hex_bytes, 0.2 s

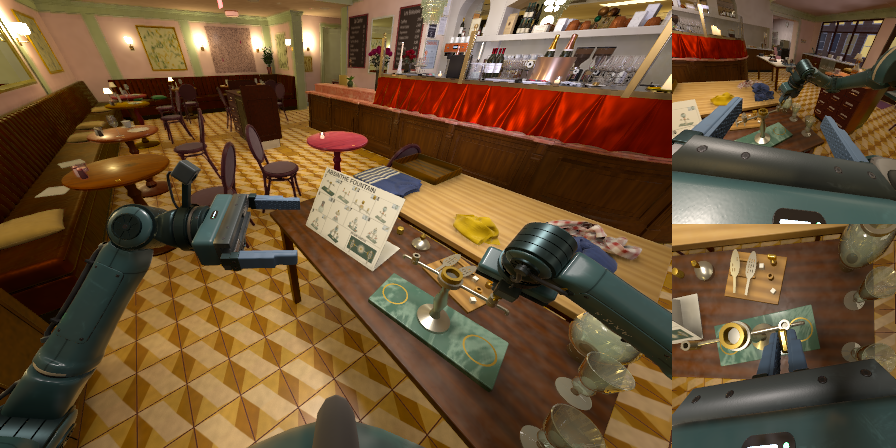R 353 398 314, 34 87 37, 73 0 -69, 11. L -69 214 285, 99 7 9, 9 11 -99, 110. Base. Head 0 36. Camera 1438, 0 59 81, 100 0 0

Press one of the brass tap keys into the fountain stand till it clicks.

7F88018037EE807811FFF800800800800800800000800800800800800
